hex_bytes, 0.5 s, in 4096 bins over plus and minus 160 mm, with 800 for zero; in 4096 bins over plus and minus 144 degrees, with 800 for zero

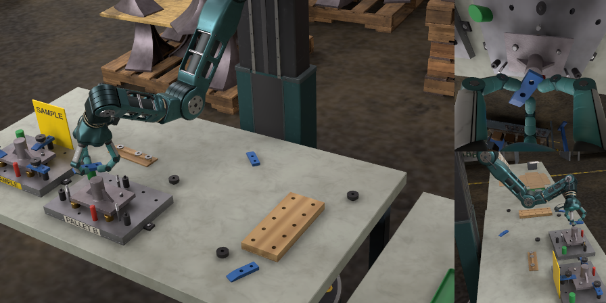R -431 939 1486, -19 98 -9, 50 2 -87, 30, tips 0 -26 136, 19 11 135, -19 11 135. Base. Camera 1080, -4 52 85, 100 8 0

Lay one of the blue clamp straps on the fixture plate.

BE26C985B7C28946B2E6A8008008008008008007F3800800800800800
